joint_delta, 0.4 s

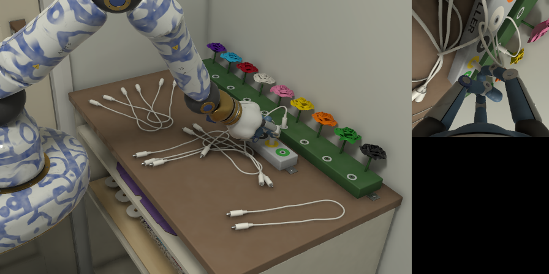R joints 44 41 30 119 -10 -23 -17, 629 -126 910, 78 1 -62, 62 -3 78, 15, tips 0 29 102, 8 5 143, -7 5 143. Torso joints 541. Base. Camera -67 -922 1585, 45 70 -55, 85 -52 4

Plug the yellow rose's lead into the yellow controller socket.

R496506496497502505499514t500500500i509505499m490506500 B500500500
